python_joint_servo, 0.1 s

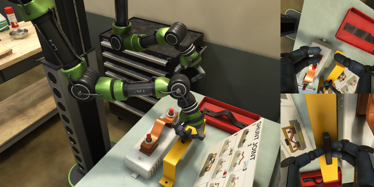R joints -27 12 88 -16 -68 -151, 548 -13 993, -8 0 -100, -100 0 8, 8, tips 0 -12 128, 12 13 130, -12 13 130. L joints -6 -12 129 -16 -80 -157, 429 218 1082, 0 0 -100, 94 34 0, 28, tips 0 23 129, 12 -22 131, -12 -22 131. Torso joints 816. Base. Camera 755 -584 1683, -47 63 -62, 81 58 -2
right.servo_j([-0.465, 0.216, 1.529, -0.284, -1.187, -2.643])
right.gripper.move(0.008)
right.move_thumb(0.000, -0.012, 0.128)
right.move_index(0.012, 0.013, 0.130)
right.move_middle(-0.012, 0.013, 0.130)
left.servo_j([-0.099, -0.210, 2.254, -0.288, -1.398, -2.739])
left.gripper.move(0.028)
left.move_thumb(0.000, 0.023, 0.129)
left.move_index(0.012, -0.022, 0.131)
left.move_middle(-0.012, -0.022, 0.131)
torso.move(0.816)
base.move(0.000, 0.000, 0.000)

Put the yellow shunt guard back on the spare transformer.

right.servo_j([-0.485, 0.190, 1.695, -0.282, -1.327, -2.665])
right.gripper.move(0.000)
right.move_thumb(0.000, 0.002, 0.119)
right.move_index(0.012, 0.000, 0.123)
right.move_middle(-0.012, 0.001, 0.124)
left.servo_j([-0.099, -0.211, 2.254, -0.288, -1.398, -2.738])
